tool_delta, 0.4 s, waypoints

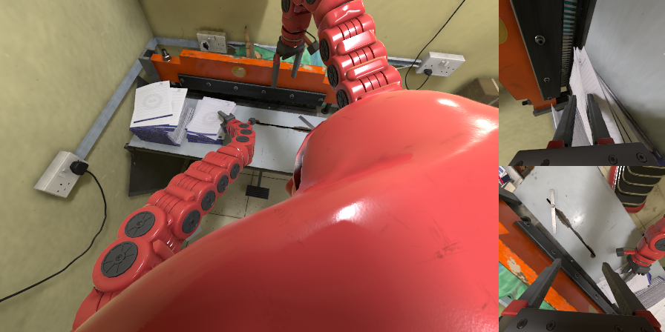R 125 474 576, 0 100 0, -83 0 -56, 80. L -128 675 580, -46 44 77, 22 90 -38, 20. Camera 733, 0 90 43, 100 0 0

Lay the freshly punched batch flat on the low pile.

R500500500500500500500 L501503484483500500503
